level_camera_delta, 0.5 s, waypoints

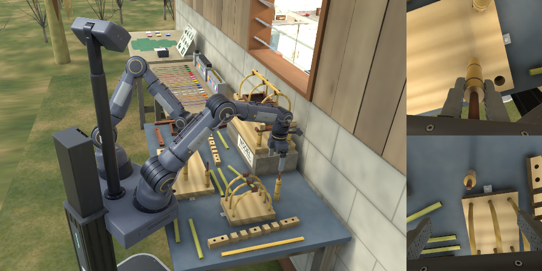R 337 857 1277, 0 100 0, 19 0 -98, 110. L -76 925 1364, 0 100 0, -15 0 -99, 24. Base. Camera 1093, 1 50 87, 100 -1 0

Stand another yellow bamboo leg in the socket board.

R530595511500493500500 L446498612501499501477 B500500500
